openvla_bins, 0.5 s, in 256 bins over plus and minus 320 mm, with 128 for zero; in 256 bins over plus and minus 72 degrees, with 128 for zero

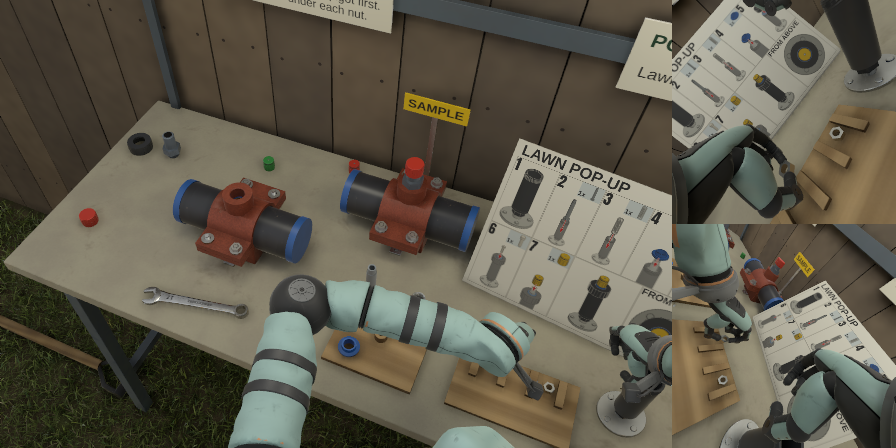R 430 215 935, 0 64 77, -6 -77 64, 15, tips 14 20 91, 14 58 92, 6 37 62. L 303 232 1062, 1 63 77, -63 60 -49, 6, tips 15 -26 90, 15 -51 92, 6 -37 53. Base. Camera 1018, -1 -63 -77

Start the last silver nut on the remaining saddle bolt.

111 141 158 128 152 155 47 128 128 128 128 128 128 128 128 128 111 105 112 128 144 147 0 128 128 128 128 128 128 128 128 128 128 128 128
